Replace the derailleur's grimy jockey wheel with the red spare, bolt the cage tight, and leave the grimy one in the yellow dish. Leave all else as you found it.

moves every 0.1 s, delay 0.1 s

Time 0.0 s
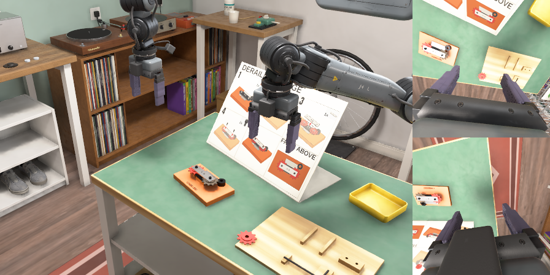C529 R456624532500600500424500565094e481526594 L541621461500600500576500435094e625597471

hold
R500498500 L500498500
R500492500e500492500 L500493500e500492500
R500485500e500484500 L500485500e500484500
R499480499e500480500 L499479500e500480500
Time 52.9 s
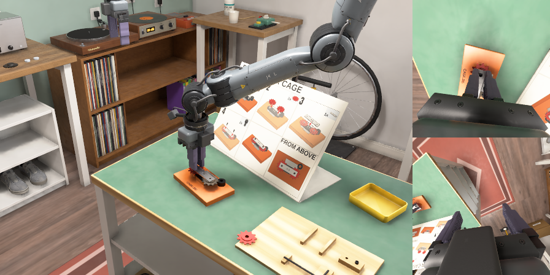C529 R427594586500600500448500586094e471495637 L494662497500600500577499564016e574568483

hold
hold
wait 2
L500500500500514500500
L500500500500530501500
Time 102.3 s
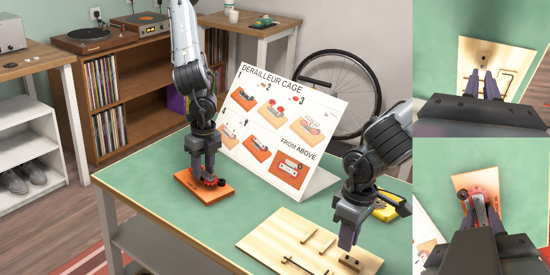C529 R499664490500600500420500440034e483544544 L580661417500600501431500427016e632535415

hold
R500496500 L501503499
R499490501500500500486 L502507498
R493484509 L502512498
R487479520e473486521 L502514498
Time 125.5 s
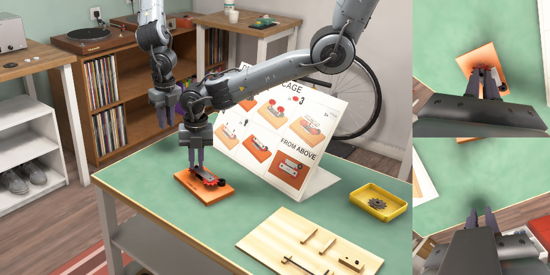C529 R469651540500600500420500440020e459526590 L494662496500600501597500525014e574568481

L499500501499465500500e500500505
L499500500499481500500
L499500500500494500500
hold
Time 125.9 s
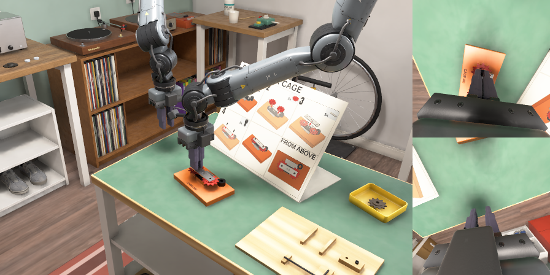C529 R469651540500600500420500440020e459526590 L494662497500600500577500564006e574568483

hold
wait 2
L499500500500515501500
L499500500500531501500
L499500500500544500500e496500481
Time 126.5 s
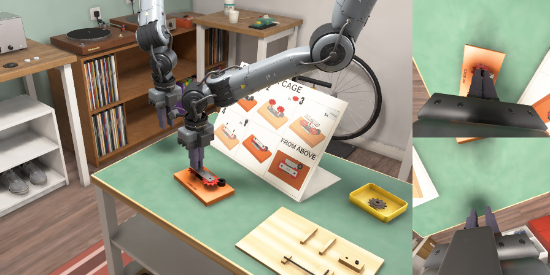C529 R469651540500600500420500440020e459526590 L494662497500600500582500557006e574568482

L499500500500554500500
L499500500500558500500
L499500500500558501500
L499500500500558501500e483493479
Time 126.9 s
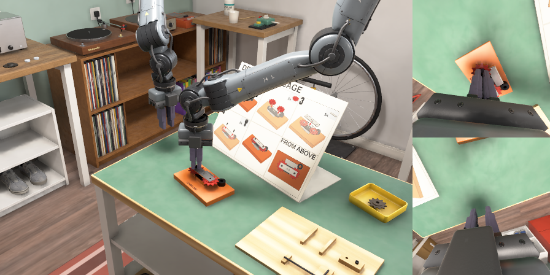C529 R469651540500600500420500440020e459526590 L494662497500600500599500484006e572568474

L500500500500559500500
L500500500500559500500
L500500500500558500500
L500500500500558501500
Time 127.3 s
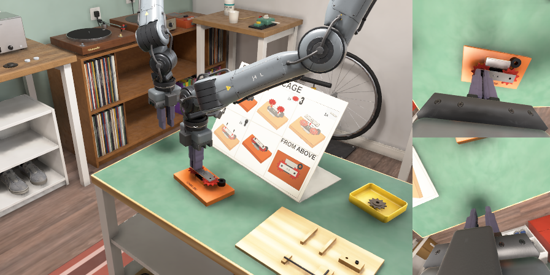C529 R469651540500600500420500440020e459526590 L494662497500600501549500413006e564564466

L500500500500559501500e476485487
L500500500499559500500
L500500500499558500500
L500500500500558500500
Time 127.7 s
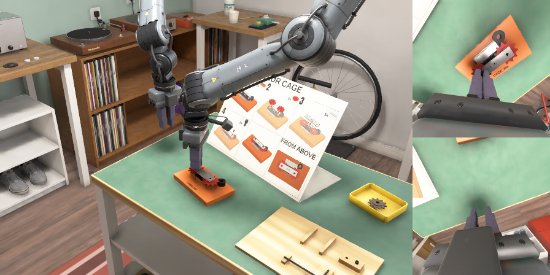C529 R469651540500600500420500440020e459526590 L494662497500600500463500407006e554558460

L500500500500559500500
L500500499500558500500
L500500499500558500500
L500500499500558501500
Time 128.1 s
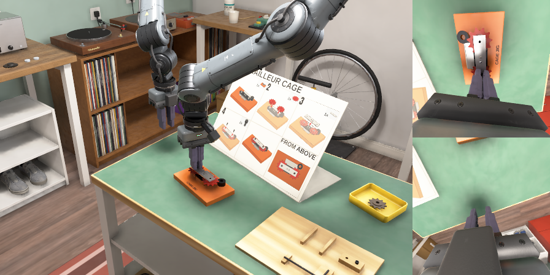C529 R469651540500600500420500440020e459526590 L494662497500600501402501482006e544550458

L499500499500558501500
L499500499499558501500e481484502
L499500499499558501500
L499500499500558501500
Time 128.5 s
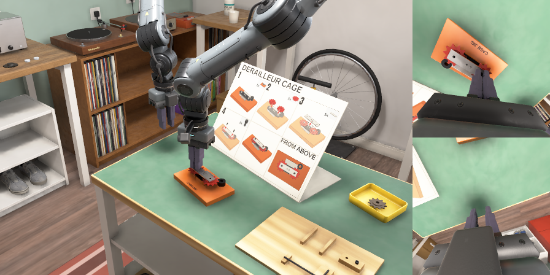C529 R469651540500600500420500440020e459526590 L494662497500600501424500565006e536544459

L499500499500556500510
L499500499499548501508e492492503
L499500499499534501500e499499499
L499500499500505500500
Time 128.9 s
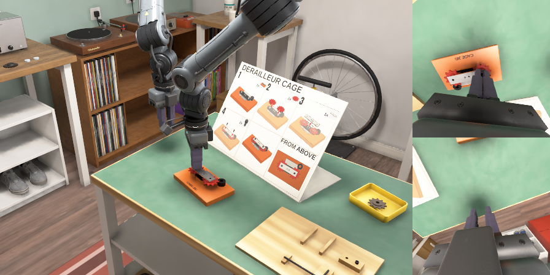C529 R469651540500600500420500440020e459526590 L494662497500600500486500599006e533540460

L499500500500477500500
L500500500500458500500
L501500501500447500500
L500500500500443500500
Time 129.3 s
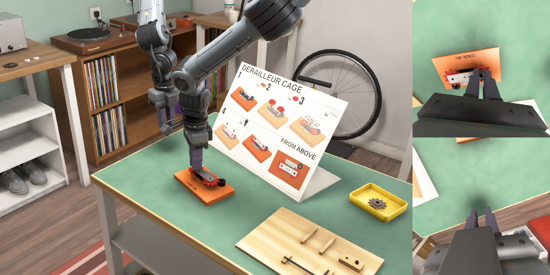C529 R469651540500600500420500440020e459526590 L494662497500600500463500593014e536543459

L500501500500443500500
L501501500500442500500
L501500500500442500500
L500500500500443500500
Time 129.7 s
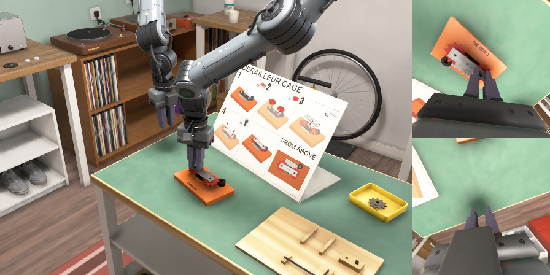C529 R469651540500600500420500440020e459526590 L494662497500600501404500529014e543550458

L499500501500443500500
L500501500500443500500
L500501500500442500500
L500500500500442500500
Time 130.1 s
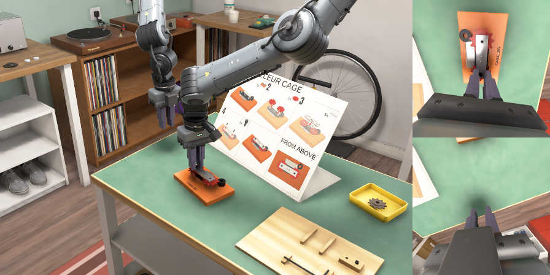C529 R469651540500600500420500440020e459526590 L494662497500600501417500444014e551557459

L500500501500443500500
L500500500500443500500
L500500500500443500500
L500500500499443500500
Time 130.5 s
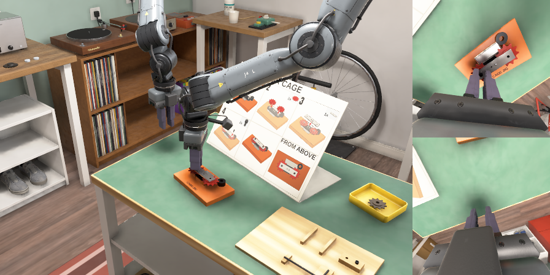C529 R469651540500600500420500440020e459526590 L494662497500600501492501400014e561563464

L500500501499443500500
L499500501500443500500
L500500500500443501500
L500500501499443501500
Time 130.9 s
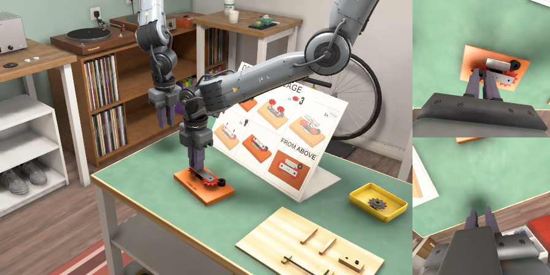C529 R469651540500600500420500440020e459526590 L494662497501600501573500432014e570567472

L499500501499443500486e507501518
L498500501499443500500
L499500500499444500500e503499516
L500500501500453501500e502500508
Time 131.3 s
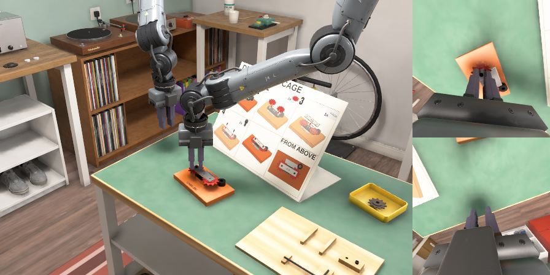C529 R469651540500600500420500440020e459526590 L494662497501600500599499514014e574568480

L499500500499467501500e501500500
L500500500499495500500
L499500500500524500500
L499500500500543500500
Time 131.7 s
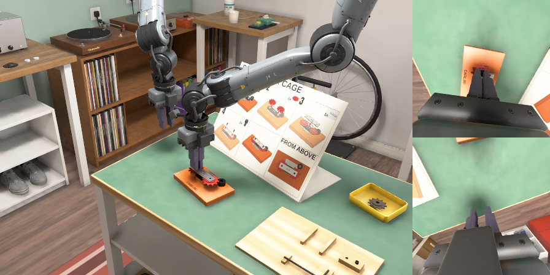C529 R469651540500600500420500440020e459526590 L494662497500600500583500556006e574568482

L499500500500554500500e493498479
L499500500500558501500
L499500500500559501500
L499500500500558500500
